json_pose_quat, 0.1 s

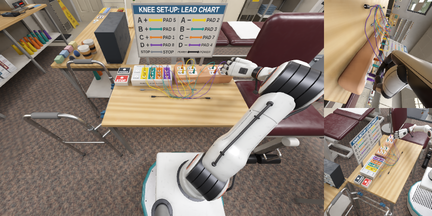R 732 -312 117, 92 -5 -38, 7 100 5, 0, tips 24 56 155, 26 75 158, 9 62 98, -14 58 87, -30 57 79. Base. Head 0 54. Camera 14 155 625, 58 0 -81, 0 -100 0
{"arm": {"position": [0.732, -0.312, 0.117], "rotation": [0.555, 0.044, 0.831, 0.001], "gripper": 0.000, "thumb": [0.024, 0.056, 0.155], "index": [0.026, 0.075, 0.158], "middle": [0.009, 0.062, 0.098], "ring": [-0.014, 0.058, 0.087], "little": [-0.030, 0.057, 0.079]}, "base": [0.000, 0.000, 0.000], "head": [0.001, 0.951]}

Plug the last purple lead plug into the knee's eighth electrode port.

{"arm": {"position": [0.731, -0.312, 0.108], "rotation": [0.554, 0.044, 0.832, 0.001], "thumb": [0.026, 0.067, 0.150], "index": [0.029, 0.065, 0.152], "middle": [0.009, 0.062, 0.097], "ring": [-0.014, 0.058, 0.086]}}
